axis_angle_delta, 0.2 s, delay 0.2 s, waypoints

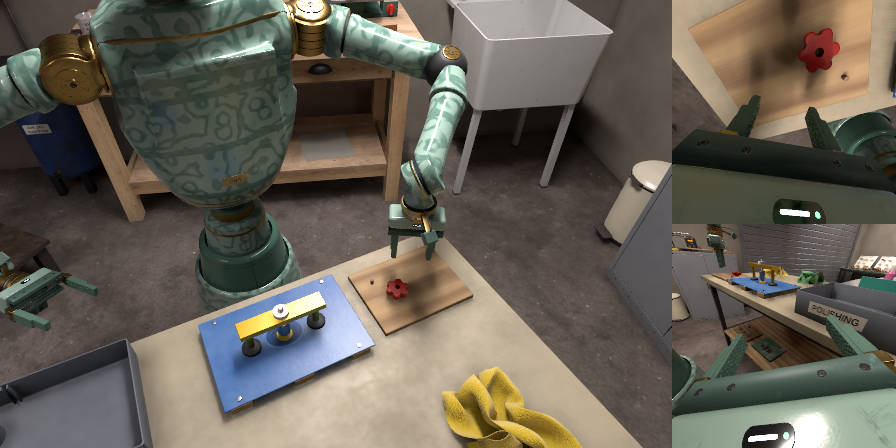R 267 -404 843, 71 70 -7, 69 -66 28, 110. L 465 293 866, -1 0 -100, -52 -86 0, 64. Base. Camera 1001 -131 1586, -66 30 -69, 43 90 -2

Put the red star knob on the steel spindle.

right position: 0.0 0.0 0.0
left position: 3.9 -4.9 -0.2; rotation: -0.05 -0.06 -1.00 4.9
base: 0.0 0.0 0.0
